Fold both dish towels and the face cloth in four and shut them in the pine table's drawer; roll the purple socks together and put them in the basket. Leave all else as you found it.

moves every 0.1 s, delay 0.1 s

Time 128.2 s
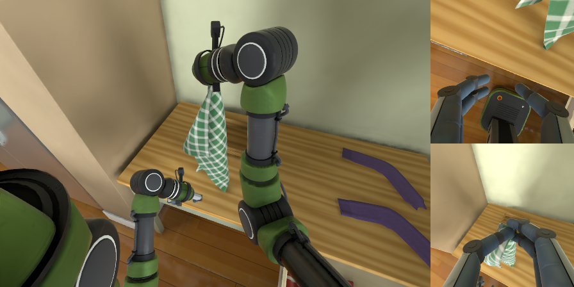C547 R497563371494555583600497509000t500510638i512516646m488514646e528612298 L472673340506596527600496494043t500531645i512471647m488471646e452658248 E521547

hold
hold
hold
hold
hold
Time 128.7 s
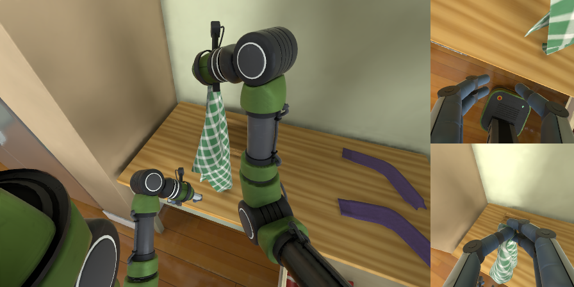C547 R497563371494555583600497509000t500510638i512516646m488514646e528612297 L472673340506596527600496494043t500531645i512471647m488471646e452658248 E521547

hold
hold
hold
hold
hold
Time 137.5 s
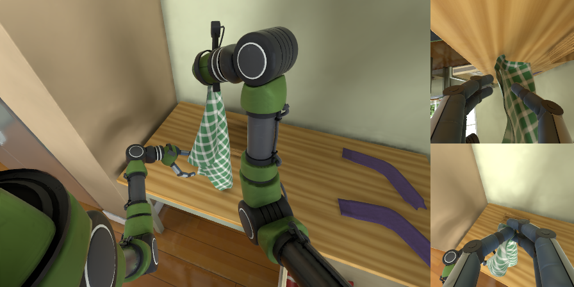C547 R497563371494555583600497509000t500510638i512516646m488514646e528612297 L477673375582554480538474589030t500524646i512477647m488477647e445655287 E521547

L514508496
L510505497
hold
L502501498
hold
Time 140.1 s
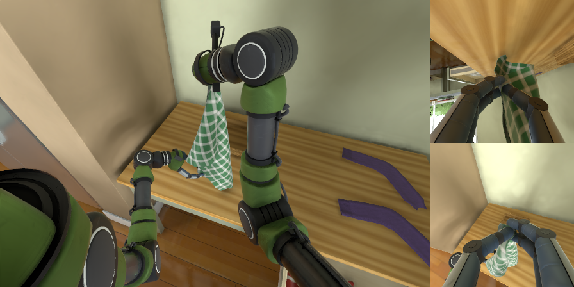C547 R497563370494555583600497509000t500510638i512516646m488514646e528612297 L483677373582554480538474589000t500505645i512497647m488496647e447656283 E521547

Li500525485
hold
hold
hold
R506500498500500501500 L499497500502499501500
R512501497500500502500 L499495501505499503500
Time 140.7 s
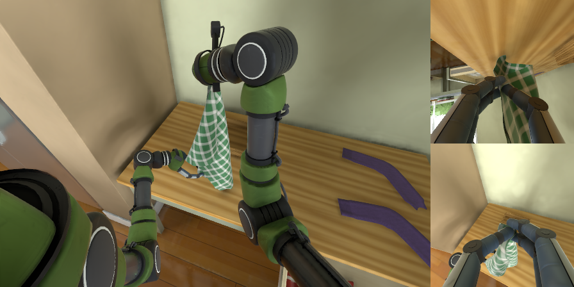C547 R497563370494555583600497509000t500510638i512516646m488514646e528612297 L483677373582554481538474589000t500505645i512497647m488496646e447656283 E521547

R523503495499499504500 L497491503509499505500
R533504494498499505500 L497488505512499508500
R544507492498500506500 L495483508516498510500
R552509491498500507500 L495480510518497512500
R558511491498501507500 L494477512519497512500
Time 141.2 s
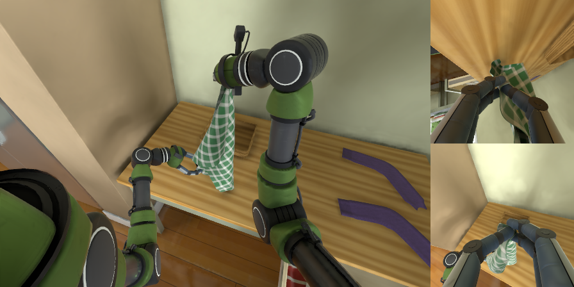C547 R509565369490556582600504509000t500510638i512516646m488514646e536615298 L481673375576564492539464584000t500504645i512497647m488496646e448656281 E521547

R561511492498503506500 L495475514518497513500
R563514493498505505500 L497471516518498513500
R563517495497506504500 L500468518518498513500
R563519497496507503500 L503465520517498513500
R563521499494508503500 L505463522516498513500
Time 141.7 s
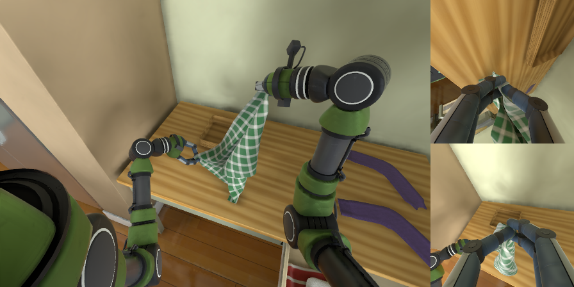C547 R535572366490558581599512504000t500510638i512516646m488514646e556622295 L479662383562577514545450574000t500504645i512498647m488496646e448656281 E521547

R562521500494509502500 L506462523515498513500
R562523501494508501500 L506461523514498512500
R559525502495508500500 L507462523512498512500
R556529504494507499500 L508463523511497512500
R551535507493508498500 L510465524511497512500
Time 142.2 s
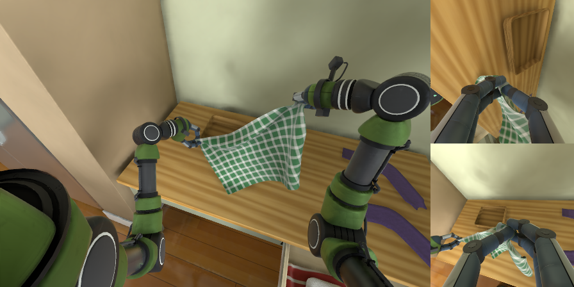C547 R562582367498565576599514491000t500510638i512516646m488514646e571627290 L480646394546583532553445565000t500504645i512498647m488496646e449654289 E521547

R546540510491508497500 L512467524511497512500
R540546512490508497500 L513469524511498512500
R536549513490508496500 L514470524510498511500
R535552514491507495500 L515471525509499509500
R534552514492506495500 L515471525507499507500
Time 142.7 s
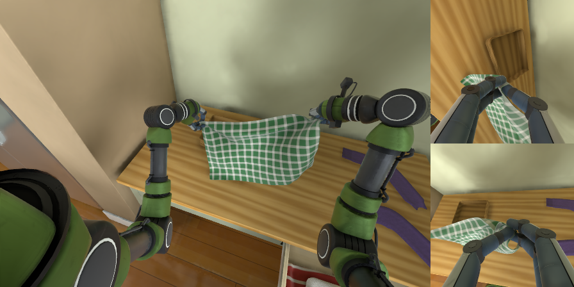C547 R581601372509574567597508478000t500510638i512516646m488514646e576631284 L485633405530583547560446558000t500504645i512498647m488496647e453650300 E521547

R531548513493504496500 L513474523505499505500
R528541511495503496500 L512477519504499504500
R521531508496502497500 L509482514
R514521505 L506487509502500502500
R507511502499500499500 L503492505
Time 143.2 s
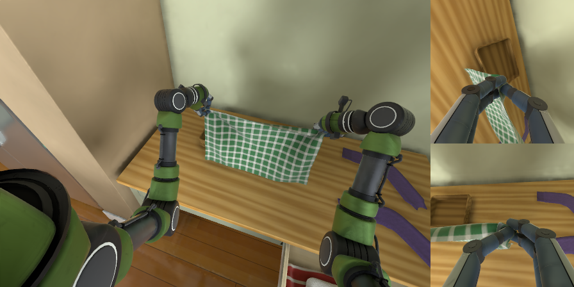C547 R593620377516579559596501473000t500510638i512516646m488514646e578634280 L490623415524582552563446556000t500503644i512498647m488496647e457644310 E521547

hold
hold
hold
hold
hold
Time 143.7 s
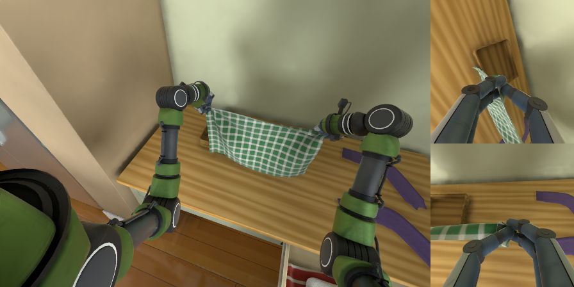C547 R594622378517579558596500473000t500510638i512516646m488514646e578634280 L491622416523582553564446555000t500503644i512498647m488496647e458643312 E521547

hold
R499499499
hold
hold
hold
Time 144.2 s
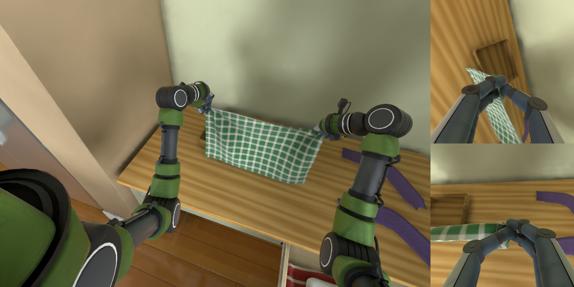C547 R594622378517579558596500473000t500510638i512516646m488514646e578634280 L491622416523582553564446555000t500503644i512498647m488496647e458643312 E521547

hold
hold
hold
hold
hold
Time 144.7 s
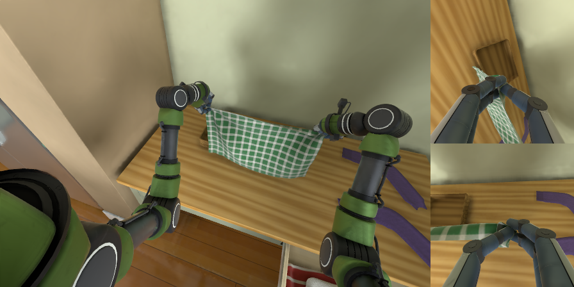C547 R594622378517579558596500473000t500510638i512516646m488514646e578634280 L491622416523582553564446555000t500503644i512498647m488496647e458643312 E521547

hold
hold
hold
hold
hold
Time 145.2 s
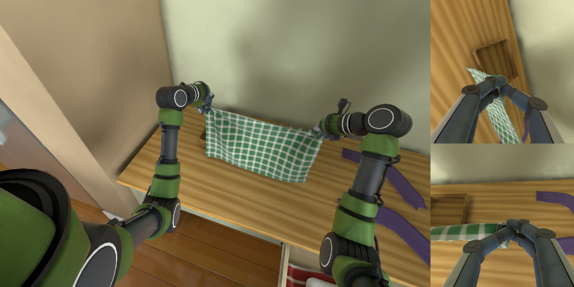C547 R594622378517579558596500473000t500510638i512516646m488514646e578634280 L491622416523582553564446555000t500503644i512498647m488496647e458643312 E521547

hold
hold
hold
hold
hold
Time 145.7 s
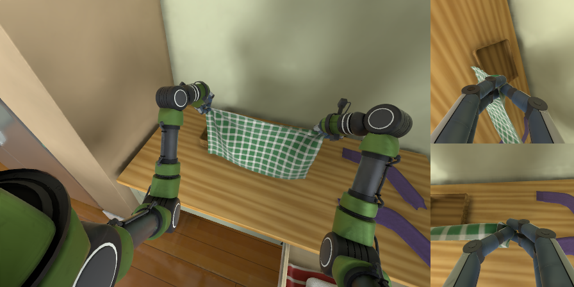C547 R594622378517579558596500473000t500510638i512516646m488514646e578634280 L491622416523582553564446555000t500503644i512498647m488496647e458643312 E521547

hold
hold
hold
hold
hold
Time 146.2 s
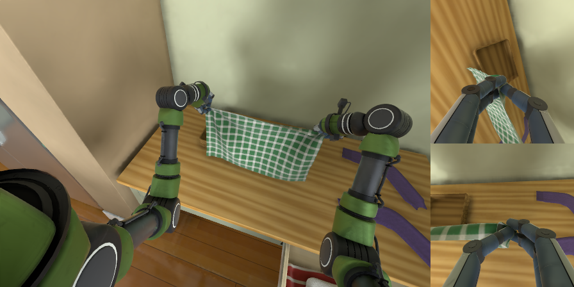C547 R594622378517579558596500473000t500510638i512516646m488514646e578634280 L491622416523582553564446555000t500503644i512498647m488496647e458643312 E521547

hold
hold
hold
hold
hold
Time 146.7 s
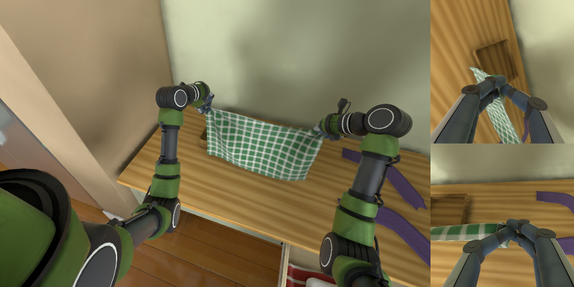C547 R594622378517579558596500473000t500510638i512516646m488514646e578634280 L491622416523582553564446555000t500503644i512498647m488496647e458643312 E521547

hold
hold
R499502494499500500500 L498503494499500500500
R497507489498501500500 L497508489499500501500
R493514480497502500500 L493515480498500503500
R489519471496502501500 L490519472497500504500
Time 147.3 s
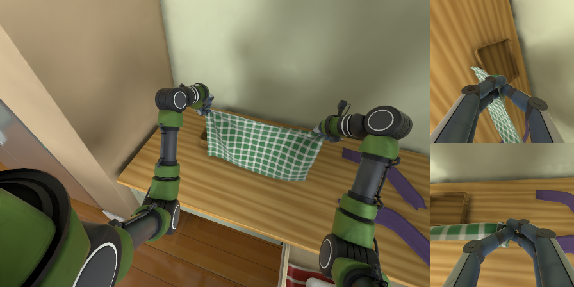C547 R594624376517580557596499472000t500510638i512516646m488514646e577635279 L490624414523582552564447556000t500503644i512498647m488496647e458643311 E521547

R486523460495503502500 L487523461496500504500
R483524453495503503500 L484525453495500504500
R481524448496503503500 L482525448495500504500
R480522446497503503500 L480523446495500503500
R481523445498502503500 L480522446494501503500
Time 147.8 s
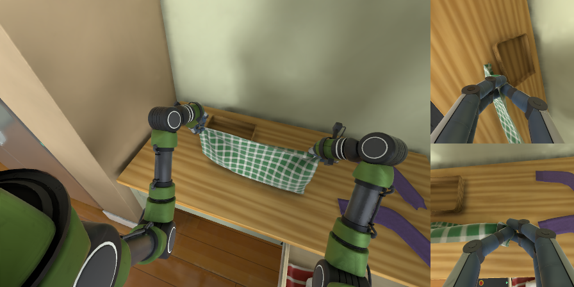C547 R587634358517584552595501468000t500510638i512516646m488514646e572645267 L484634396518587547567454559000t500503644i512498647m488496647e456651298 E521547

R481524446497502504500 L481524447494501502500
R483529450496501503500 L482528450494501502500
R484534454495500503500 L484534454494500502500
R486541460493499502500 L486540460494500502500
R488545465492498501500 L488545465494500502500
